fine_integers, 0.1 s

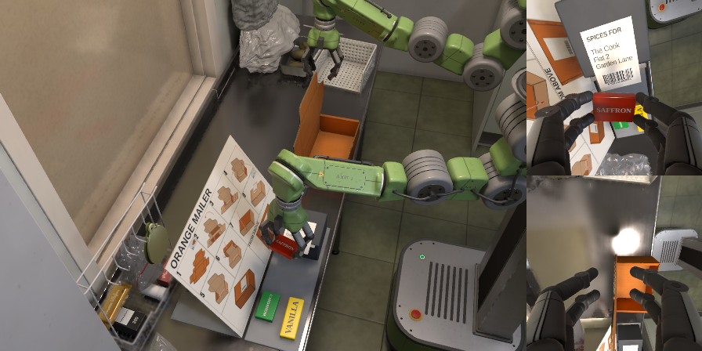R 594 -205 1020, 0 10 -99, -100 2 0, 45, tips 18 -30 147, 18 31 146, -18 31 147, -18 -30 146. L 552 380 932, 3 9 -100, -96 29 0, 58, tips 18 37 146, 18 -37 146, -18 -37 146, -18 37 146. Base. Camera 350 1057 1998, 23 -62 -75, -96 -29 -5
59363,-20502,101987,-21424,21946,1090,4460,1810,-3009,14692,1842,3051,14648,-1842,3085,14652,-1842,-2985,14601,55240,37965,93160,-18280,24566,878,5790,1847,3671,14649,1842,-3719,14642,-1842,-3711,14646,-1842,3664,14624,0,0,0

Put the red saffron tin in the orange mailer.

59391,-20532,101970,-21422,21947,1095,4425,1811,-3009,14697,1842,3059,14642,-1842,3102,14681,-1842,-3015,14607,55193,32896,93978,-16198,26048,1045,4328,1846,1986,14277,1842,-1277,14055,-1842,-1275,14058,-1842,1288,14040,10,7,5
